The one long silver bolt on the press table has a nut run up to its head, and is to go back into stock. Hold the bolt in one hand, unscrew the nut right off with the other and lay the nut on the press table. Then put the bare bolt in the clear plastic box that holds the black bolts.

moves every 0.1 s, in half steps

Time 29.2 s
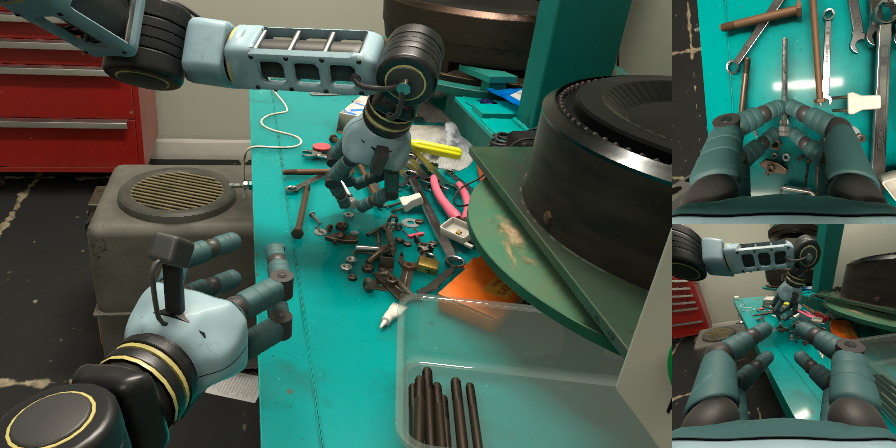C528 R487571361533500594594500467023t519480631i519520631m481520631r481480631e417569253 L513590443480589541598519507000t519506628i519495626m481489630r481512630e449542435

Lt500477485i500531475m500539471
Lt500484490i500523484m500532479r500468480
Lt500490494i500515491m500524486r500476487
Lt500496498i500507497m500516493r500485493
Lt500502501i500497501m500506497r500494498
Lt500505502i500493503m500503499r500497499
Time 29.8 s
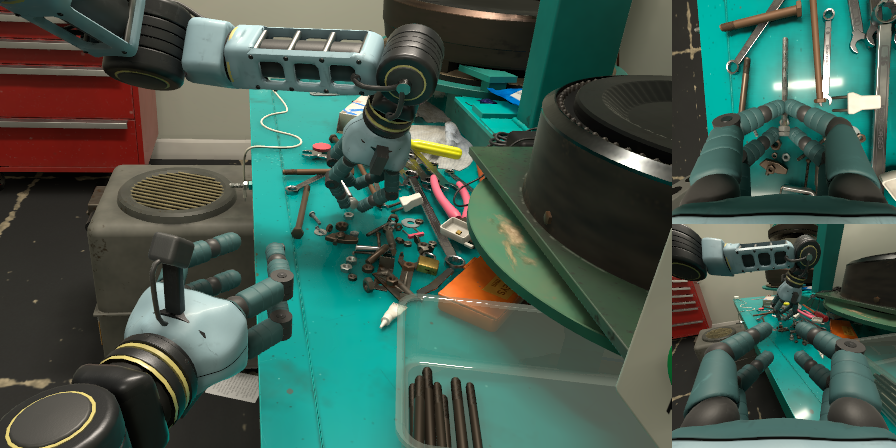C528 R487571361533500594594500467023t519480631i519520631m481520631r481480631e417569253 L513590443480589541598519507000t519507628i519494627m481488631r481513630e449542435

Lt500504502r500497499
Lt500495499i500506498m500513495r500487495
Lt500482490i500525485m500529483r500471483
Lt500472481i500537470m500541468r500459469
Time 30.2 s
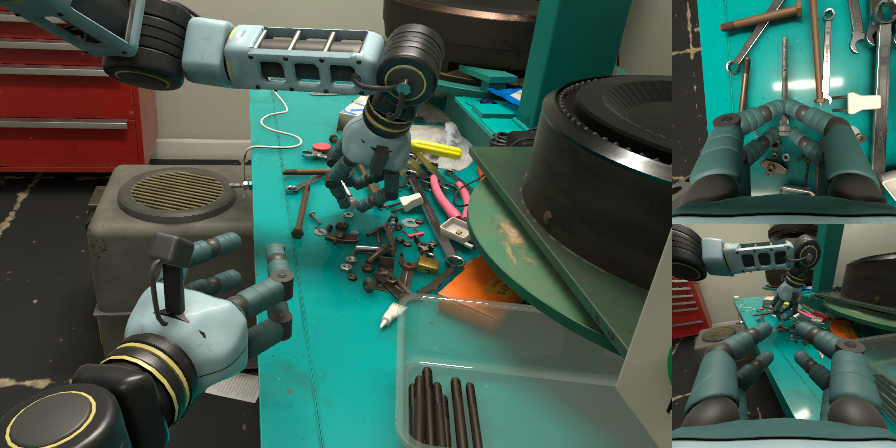C528 R487571361533500594594500467023t519480631i519520631m481520631r481480631e417569253 L513590443480589541598519507000t519505628i519495627m481489630r481512630e449542435

Lt500478485i500531475m500538471r500462472
Lt500485491i500523484m500531480r500469481
Lt500491495i500515491m500523487r500477488
Lt500497498i500506497m500515493r500485493
Lt500503502i500496502m500505498r500495498
Lt500505502i500493503m500503499r500497499
Lm500503499
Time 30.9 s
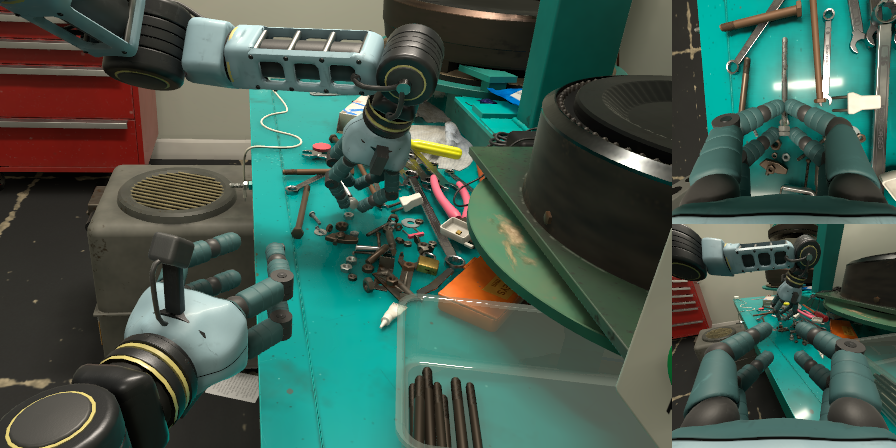C528 R487571361533500594594500467023t519480631i519520631m481520631r481480631e417569253 L513590443480589541598519507000t519508629i519492628m481488631r481513630e449542435

Lt500496499i500505498m500511496r500489496
Lt500483490i500524485m500528484r500472484
Lt500473482i500537471m500540470r500460470
Lt500477484i500532474m500539470
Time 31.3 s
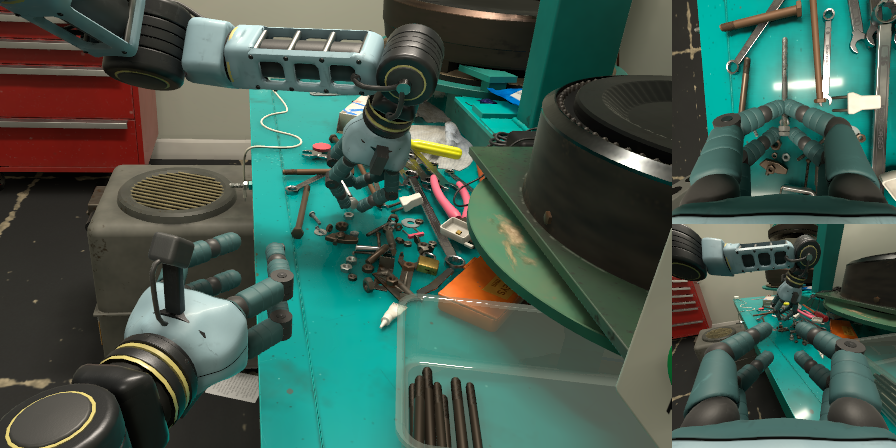C528 R487571361533500594594500467023t519480631i519520631m481520631r481480631e417569253 L513590443480589541598519507000t519505627i519495626m481489630r481512630e449542435

Lt500484490i500524483m500533478r500467479
Lt500490494i500516489m500525485r500475486
Lt500496498i500508496m500517492r500484492
Lt500502501i500498501m500507497r500493497
Lt500505502i500493503m500503499r500497499
Lm500503499
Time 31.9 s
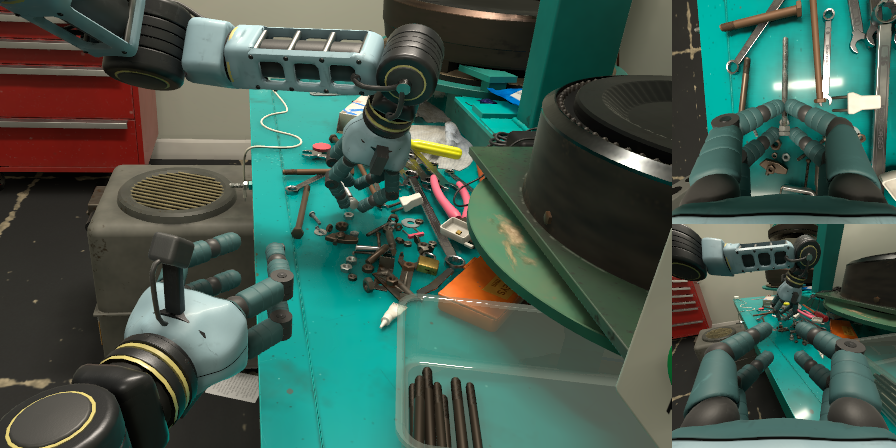C528 R487571361533500594594500467023t519480631i519520631m481520631r481480631e417569253 L513590443480589541598519507001t519509629i519492628m481488631r481513630e449542435

hold
Lt500492496i500512494m500517492r500483492
Lt500479489i500529481m500532480r500468481
Lt500473482i500537470m500541468r500459469
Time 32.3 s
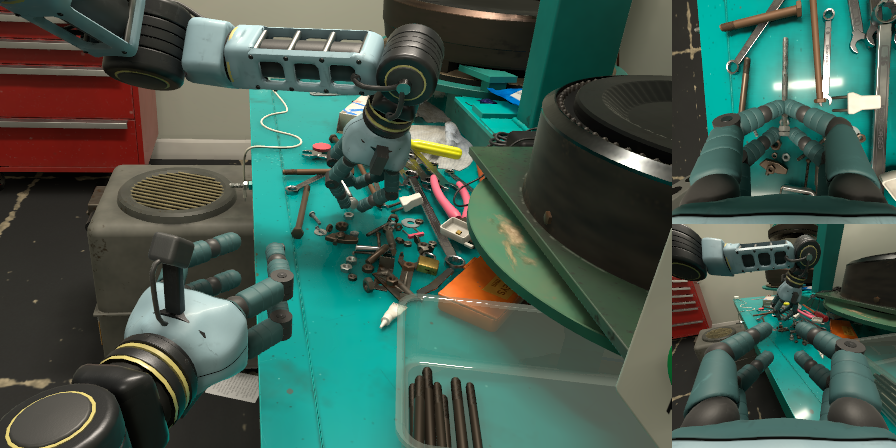C528 R487571361533500594594500467023t519480631i519520631m481520631r481480631e417569253 L513590443480589541598519507000t519505627i519495626m481489630r481512630e449542435

Lt500480488i500528479m500536474r500464475
Lt500486493i500520487m500529482r500471483
Lt500493496i500512493m500521489r500479489
Lt500499500i500503499m500512495r500488495
Lt500505502i500494503m500503499r500498499
hold
Li500495502
Lt500492497i500511495m500516493r500483493
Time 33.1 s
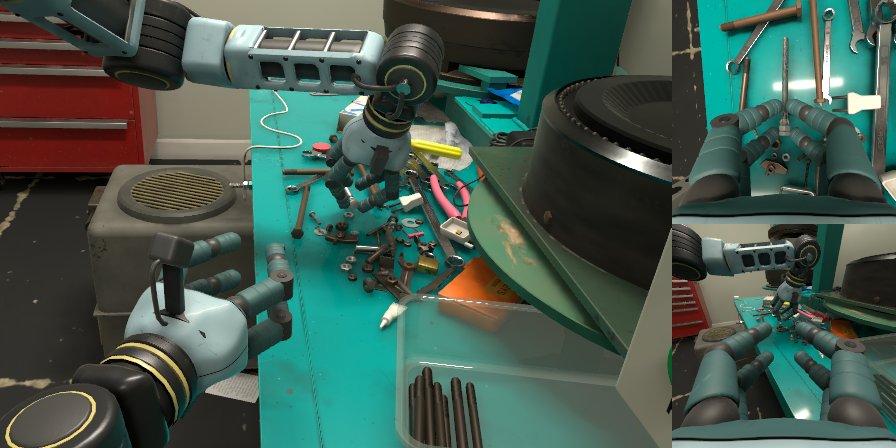C528 R487571361533500594594500467023t519480631i519520631m481520631r481480631e417569253 L513590443480589541598519507003t519510629i519491628m481488631r481514630e449542435

Lt500480489i500528481m500532480r500467481
Lt500473482i500537470m500541468r500458469
Lt500479486i500530476m500538472r500463473
Lt500485491i500522485m500531480r500470481
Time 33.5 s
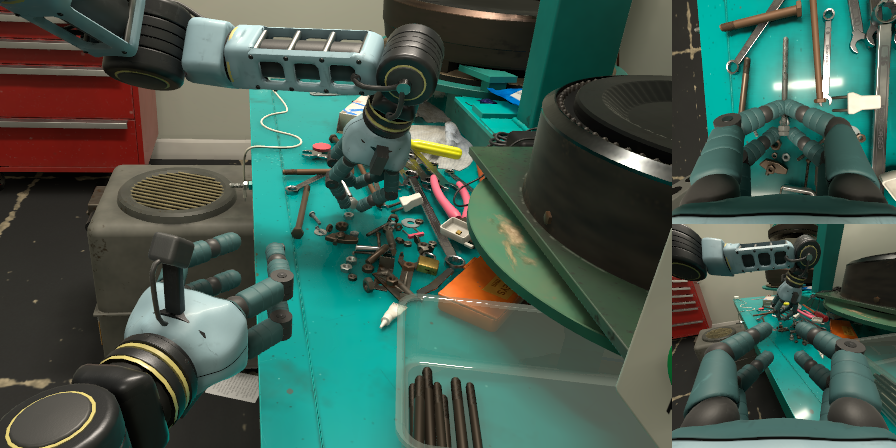C528 R487571361533500594594500467023t519480631i519520631m481520631r481480631e417569253 L513590443480589541598519507000t519506628i519495626m481489631r481512630e449542435

Lt500491495i500514491m500523487r500478488
Lt500497499i500505497m500514493r500487494
Lt500504502i500495502m500505498r500496499
Lt500505502i500494502m500503498r500498499
Li500495502r500497499
Lt500495498i500507497m500513494r500487495
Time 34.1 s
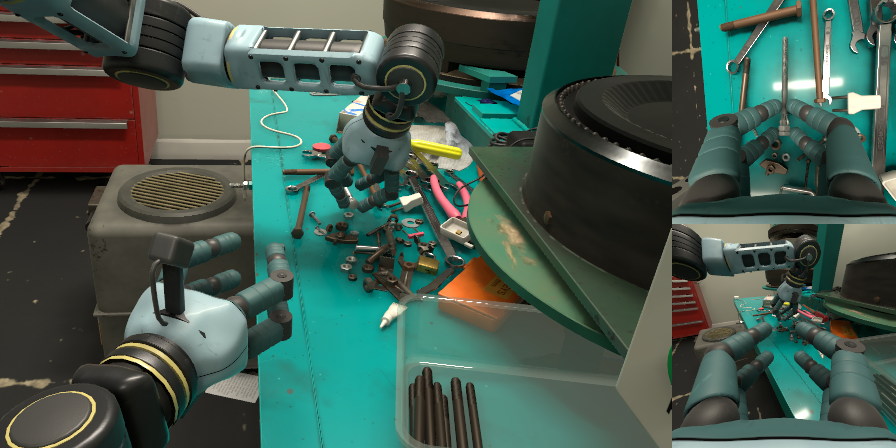C528 R487571361533500594594500467023t519480631i519520631m481520631r481480631e417569253 L513590443480589541598519507004t519510629i519490628m481488630r481513631e449542435

Lt500482490i500525485m500529483r500471483
Lt500472482i500537471m500541469r500459469
Lt500478485i500530476m500538472r500462472
Lt500484490i500522484m500531480r500469480
Lt500490495i500514491m500523487r500477487
Lt500497498i500505497m500515493r500485493
Lt500503502i500496502m500505498r500495498
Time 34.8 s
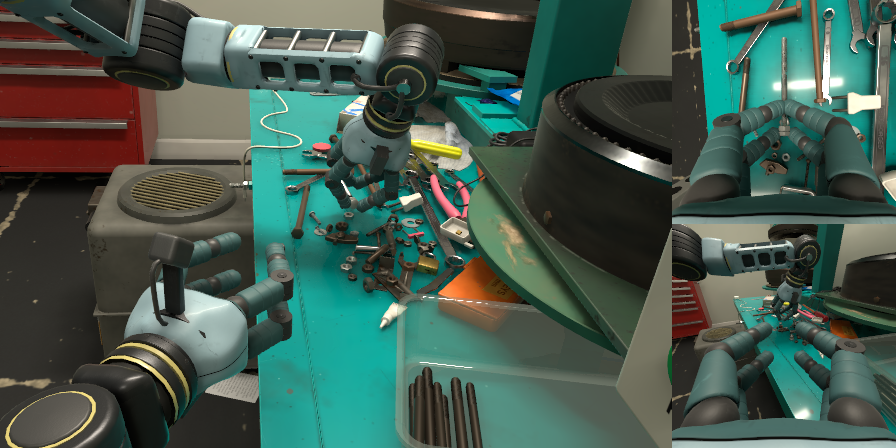C528 R487571361533500594594500467023t519480631i519520631m481520631r481480631e417569253 L513590443480589541598519507000t519506628i519495626m481489630r481512630e449542435

Lt500505502i500494503m500503499r500497499
Lt500504502m500503499
Lt500496499i500505498m500511496r500489496
Lt500483491i500524486m500528485r500472485
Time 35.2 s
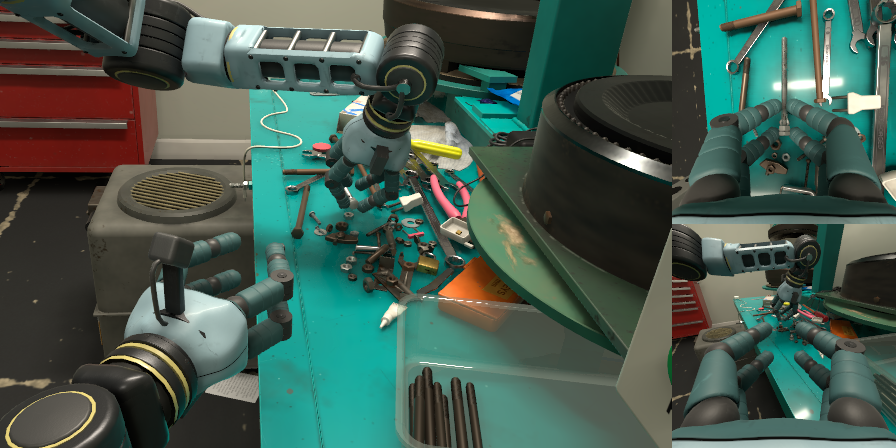C528 R487571361533500594594500467023t519480631i519520631m481520631r481480631e417569253 L513590443480589541598519507002t519509629i519491628m481488630r481513631e449542435

Lt500473482i500536471m500540470r500460470
Lt500478485i500531476m500538472r500461472
Lt500484490i500523484m500531480r500468480
Lt500491495i500514491m500523487r500476487
Lt500497498i500506496m500514493r500485493
Lt500503502i500496502m500505498r500494498
Lt500505502i500494503m500502499r500497499
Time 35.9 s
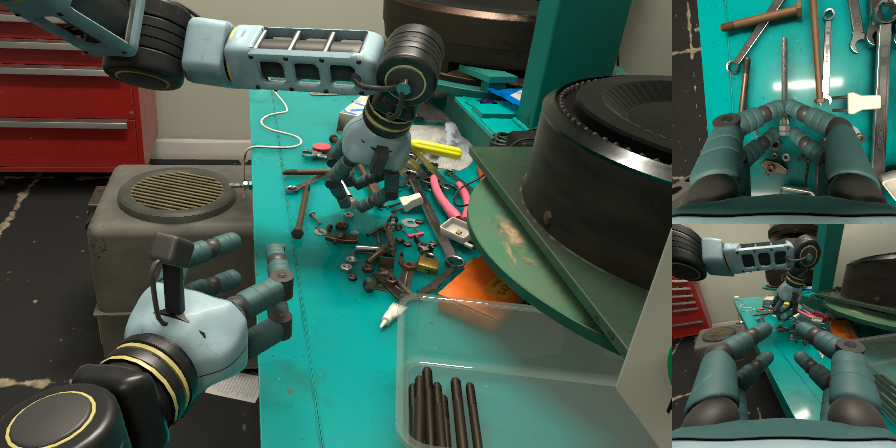C528 R487571361533500594594500467023t519480631i519520631m481520631r481480631e417569253 L513590443480589541598519507000t519507628i519494627m481489630r481513631e449542435

Lm500503499
Lt500493497i500510495m500516493r500483493
Lt500480488i500527481m500532480r500468480
Lt500473482i500536470m500541468r500459468
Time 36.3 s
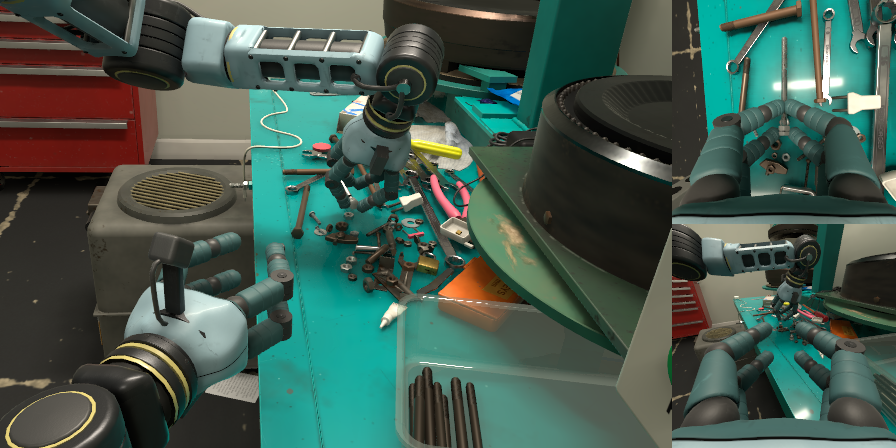C528 R487571361533500594594500467023t519480631i519520631m481520631r481480631e417569253 L513590443480589541598519507000t519507628i519494627m481488630r481512631e449542435

Lt500480487i500528478m500536474r500464474
Lt500486492i500520487m500529482r500471482
Lt500492496i500512493m500521489r500479489
Lt500499500i500503499m500512495r500488495
Lt500505503i500494503m500503499r500498499
Li500494503m500503499
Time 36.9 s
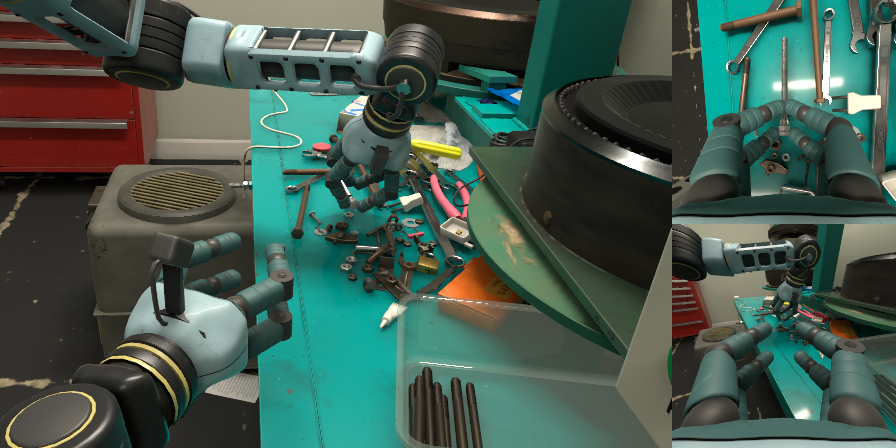C528 R487571361533500594594500467023t519480631i519520631m481520631r481480631e417569253 L513590443480589541598519507000t519507628i519495627m481489630r481512630e449542435

hold
Lt500492496i500511495m500516493r500483493
Lt500479487i500528481m500532480r500467480
Lt500473481i500537470m500541468r500458468
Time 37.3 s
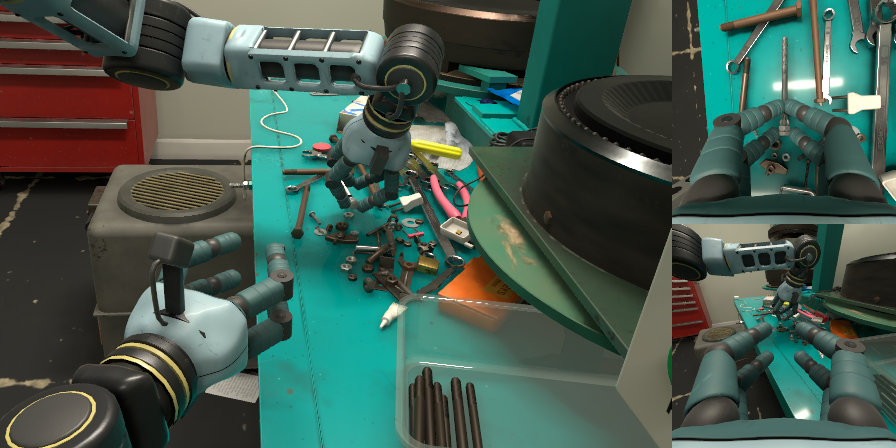C528 R487571361533500594594500467023t519480631i519520631m481520631r481480631e417569253 L513590443480589541598519507000t519506628i519495627m481489630r481512630e449542435

Lt500480487i500528478m500536474r500464474
Lt500486492i500520486m500529482r500471482
Lt500492496i500512493m500521489r500479489
Lt500499500i500503499m500512495r500488495
Lt500505503i500494503m500503499r500498499
L497488500t500505502r500497499
R498502499 L497462510501500496500e494470521
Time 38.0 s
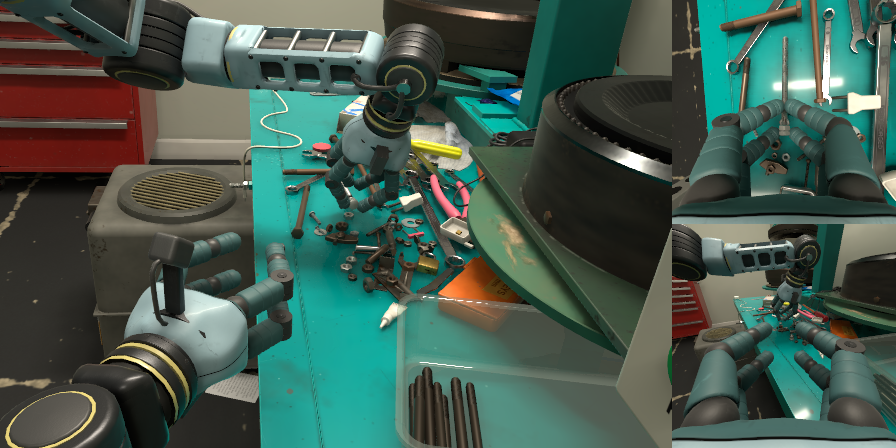C528 R487571361533500594594500467023t519480631i519520631m481520631r481480631e417569253 L513590443480589541598519507000t519508629i519493628m481488631r481513631e449542436

R500504500 L495432522500502490500t500493496i500509495m500515493r500485493e484442539
R502504501 L494410536501510486500t500480489i500527482m500530481r500469482e469412555
R502506501 L491400547501520480500t500472481i500537469m500541467r500458468e451402558
R502506501 L490398551502534478500t500479487i500529478m500537474r500463474
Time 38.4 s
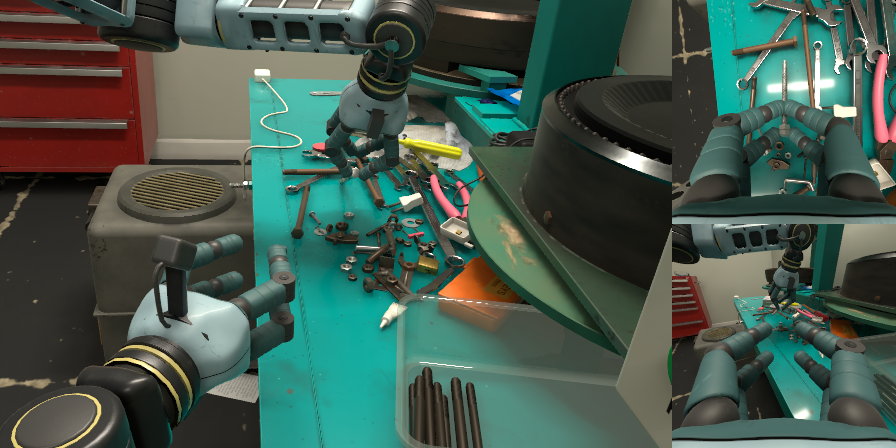C528 R487571361533500594594500467023t519480631i519520631m481520631r481480631e417569253 L513578448488590542599512503000t519505627i519495626m481489630r481512630e445531443

R502506501 L492402545502546478500t500486492i500521486m500529482r500470482
R502506501 L495412529502556484500t500492496i500513492m500522488r500478489
R502506501 L498426512504562488500t500498499i500504498m500513494r500487494
R504506501500502500500 L500440497505566491500t500505503i500495503m500503499r500497499
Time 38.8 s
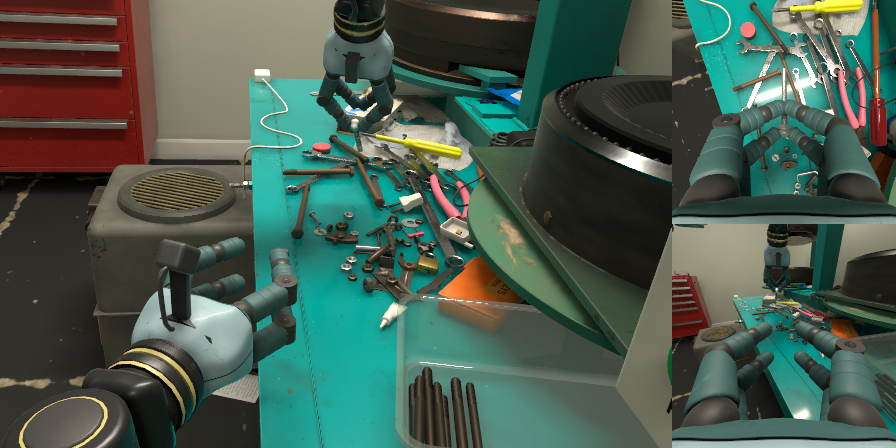C528 R488573362533500594594500467023t519480631i519520631m481520631r481480631e418570253 L512564454509590543597502476000t519506628i519495626m481489630r481512630e434517449

R504506501 L501452483505566494500i500494502m500503499r500497499
R503506502 L499468466501568498500i500495502m500503499
R502506501 L497482452499568502500t500493497i500509496m500515494r500485494
R502506501 L496492441498568503500t500481489i500527483m500530482r500469482
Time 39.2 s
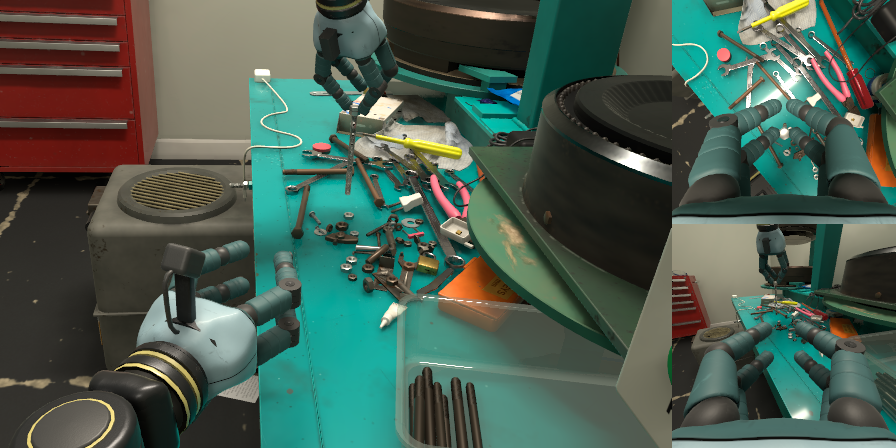C528 R489574363534500594594500466023t519480631i519520631m481520631r481480631e419570254 L513558450526589538582501443001t519508630i519491628m481488631r481513631e425505450

R502508501 L494498437496568505500t500473481i500537470m500541468r500458468
L496498435496568505500t500479486i500529477m500537473r500463473
R502506501 L496500435496568505500t500486491i500521485m500530481r500470481
R502506501 L496498435496566505500t500492495i500513492m500522488r500478488
